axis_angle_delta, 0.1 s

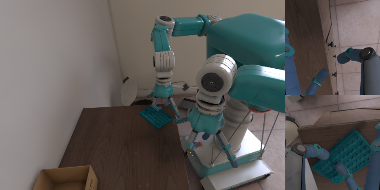R 487 68 782, 4 3 -100, 92 39 5, 20, tips 0 -17 111, 93 0 111, 0 17 111, -93 0 111. L 475 332 871, 5 2 -100, -92 -40 -5, 26, tips 0 19 112, 94 0 111, 0 -20 111, -96 0 109. Camera 674 587 1278, -16 -78 -61, -96 26 -8

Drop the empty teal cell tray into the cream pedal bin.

right position: 0.0 -0.1 -0.3; gripper: 2.0; thumb: 0.0 0.0 0.0; index: 0.3 0.0 -0.3; middle: 0.0 0.0 0.0; ring: -0.3 0.0 -0.3
left position: 0.0 0.0 0.0; gripper: 2.6; thumb: 0.0 0.0 0.0; index: 0.3 0.0 -0.3; middle: 0.0 0.0 0.0; ring: 0.0 0.0 0.0
